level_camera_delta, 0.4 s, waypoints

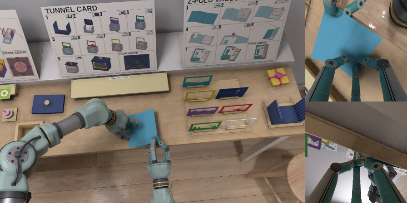R 14 1042 273, -11 -2 99, -98 -14 -11, 0, tips 0 -5 146, 7 3 146, -6 5 146. L -93 1063 335, 41 91 6, -31 21 -93, 16, tips 0 15 145, 15 -8 146, -13 -9 145. Base. Camera 1081, 0 92 39, 100 0 0

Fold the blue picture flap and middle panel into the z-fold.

R502499501500500500511t500515491i480490486m519487486 L499520498500500501491t500497499i491504496m506504497 B500500500
